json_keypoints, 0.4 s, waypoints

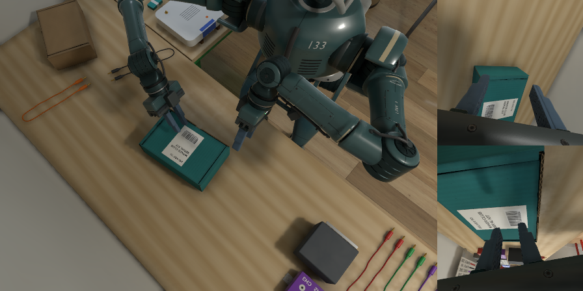R 444 -172 896, 19 58 -80, -98 2 -21, 24. L 410 24 973, 49 -1 -87, 87 -2 49, 60. Base. Camera 701 158 1725, -30 -22 -93, -55 83 -2
{"right": {"points": [421.5, -240.9, 991.3, 465.6, -172.2, 900.6, 422.3, -171.2, 891.2]}, "left": {"points": [350.8, 25.2, 1076.9, 444.9, 22.9, 992.4, 375.3, 24.6, 952.8]}, "base": [0.0, 0.0, 0.000]}

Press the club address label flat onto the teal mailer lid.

{"right": {"points": [423.8, -325.4, 1037.1, 486.1, -262.5, 946.8, 408.2, -260.8, 929.4]}, "left": {"points": [350.8, 25.1, 1076.9, 444.9, 22.8, 992.4, 375.2, 24.4, 952.8]}, "base": [0.1, 0.1, 0.000]}
